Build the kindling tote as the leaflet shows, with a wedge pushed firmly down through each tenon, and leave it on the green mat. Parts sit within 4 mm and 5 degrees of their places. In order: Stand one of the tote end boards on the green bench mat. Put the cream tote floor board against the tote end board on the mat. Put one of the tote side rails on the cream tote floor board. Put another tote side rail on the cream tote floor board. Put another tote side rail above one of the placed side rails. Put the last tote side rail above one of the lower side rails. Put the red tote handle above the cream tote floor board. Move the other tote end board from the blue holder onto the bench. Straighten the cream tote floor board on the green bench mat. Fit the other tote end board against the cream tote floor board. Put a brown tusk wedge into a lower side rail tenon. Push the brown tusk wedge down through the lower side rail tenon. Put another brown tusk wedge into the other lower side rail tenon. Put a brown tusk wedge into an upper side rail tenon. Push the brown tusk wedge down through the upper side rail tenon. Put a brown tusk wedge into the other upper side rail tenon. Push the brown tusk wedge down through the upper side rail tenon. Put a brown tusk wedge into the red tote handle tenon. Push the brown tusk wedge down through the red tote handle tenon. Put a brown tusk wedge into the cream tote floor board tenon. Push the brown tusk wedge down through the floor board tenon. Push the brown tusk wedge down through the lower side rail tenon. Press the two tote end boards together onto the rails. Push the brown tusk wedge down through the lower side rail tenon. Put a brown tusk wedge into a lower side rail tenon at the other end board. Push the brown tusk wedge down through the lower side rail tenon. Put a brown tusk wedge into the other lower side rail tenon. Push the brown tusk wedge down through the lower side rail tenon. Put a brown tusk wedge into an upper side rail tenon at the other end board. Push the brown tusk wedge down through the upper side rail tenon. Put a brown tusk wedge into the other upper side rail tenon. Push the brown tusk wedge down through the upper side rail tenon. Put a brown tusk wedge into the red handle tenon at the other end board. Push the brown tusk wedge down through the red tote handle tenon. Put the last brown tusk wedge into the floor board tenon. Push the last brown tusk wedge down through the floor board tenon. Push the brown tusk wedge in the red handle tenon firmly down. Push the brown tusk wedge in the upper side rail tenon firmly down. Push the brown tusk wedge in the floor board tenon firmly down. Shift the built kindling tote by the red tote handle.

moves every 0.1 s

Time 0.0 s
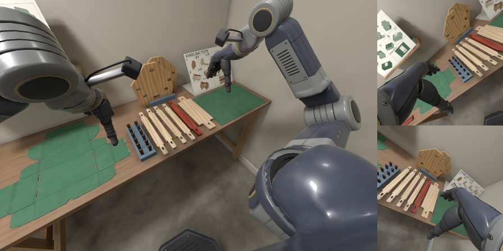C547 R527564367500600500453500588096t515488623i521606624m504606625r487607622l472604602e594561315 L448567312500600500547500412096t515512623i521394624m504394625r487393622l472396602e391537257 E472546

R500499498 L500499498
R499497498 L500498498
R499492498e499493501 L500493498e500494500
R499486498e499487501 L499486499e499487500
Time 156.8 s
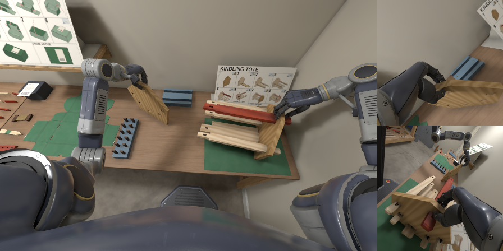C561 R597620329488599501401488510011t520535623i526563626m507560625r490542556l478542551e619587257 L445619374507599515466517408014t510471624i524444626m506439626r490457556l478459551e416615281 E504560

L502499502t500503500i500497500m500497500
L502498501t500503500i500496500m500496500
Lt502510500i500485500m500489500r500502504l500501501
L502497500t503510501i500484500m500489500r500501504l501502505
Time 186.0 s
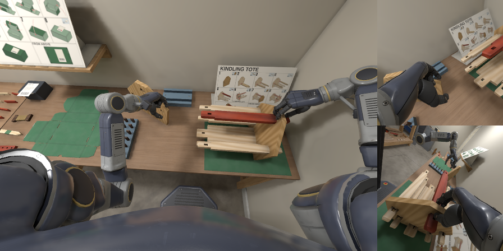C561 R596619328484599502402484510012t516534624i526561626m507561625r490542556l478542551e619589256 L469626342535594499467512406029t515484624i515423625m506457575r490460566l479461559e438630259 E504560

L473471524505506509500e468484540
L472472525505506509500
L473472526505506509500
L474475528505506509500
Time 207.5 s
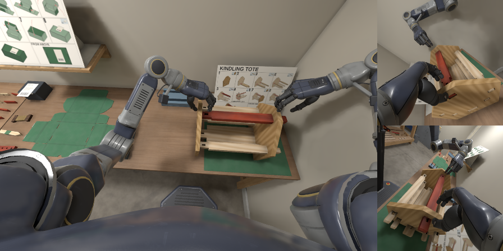C561 R593606328489599500401489510040t515519624i524575625m506574625r490540566l479539560e620583257 L513613334524597498403524508040t515481625i524426626m507425625r490460566l479461560e435615292 E504560

L484478500
L480478501
L481484500
L485491500
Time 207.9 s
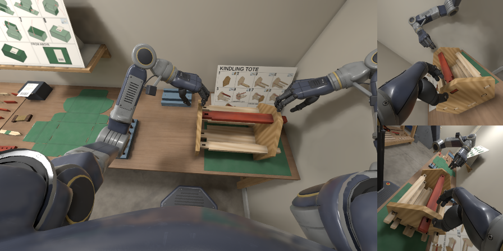C561 R593606328489599500401489510040t515519624i524575625m506574625r490540566l479539560e620583257 L505605335524597498403524508040t515481625i524426626m507425625r490460566l479461560e433612295 E504560

R499499499 L491496499
hold
hold
hold
Rt500499500i499501500m500499500
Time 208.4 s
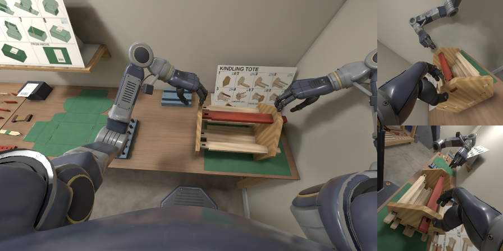C561 R593606328489599500401489510040t515519624i524575625m506574625r490540566l479539560e620583257 L504605335524597498403524508040t515481625i524426626m507425625r490460566l479461560e432612295 E504560

Rt500493502i498509502m499491496
Rt500482501i496518501m499476480
Rt500474499i495525499m500471460
Rt500477497i494521497m501480460
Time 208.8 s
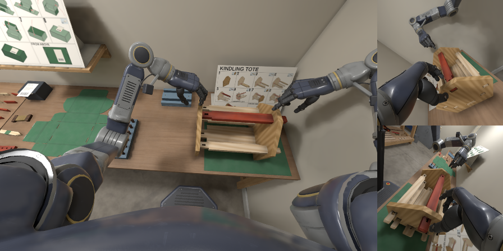C561 R593606328489599500401489510059t515498625i519597626m505546594r490540566l479539560e620583257 L504605335524597498403524508040t515481625i524426626m507425625r490460566l479461560e432612295 E504560

Ri495513497m501494476
Rm501498491
Rm500500495
Rt501499500m500500495
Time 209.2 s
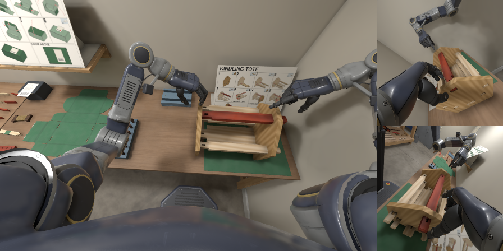C561 R593606328489599500401489510071t514488623i515606624m506543577r490540566l479539560e620583257 L504605335524597498403524508040t515481625i524426626m507425625r490460566l479461560e432612295 E504560

Lt500501500i500498500m500501500
Lt500507501i498490502m499510495
Lt500518501i496479501m498523480
Lt500526499i495478499m499528461
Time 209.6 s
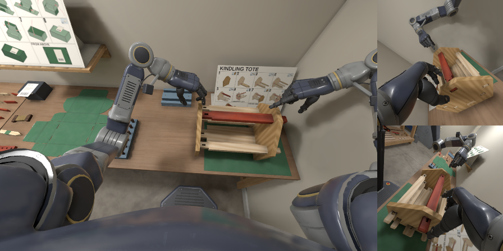C561 R593606328489599500401489510071t515488623i515606624m506543574r490540566l479539560e620583257 L504605335524597498403524508047t515489626i522415627m505437618r490460566l479461560e432612295 E504560

Lt500524497i494480496m501519457
Li495488497m501507472
Lm501502490
Lm500500496
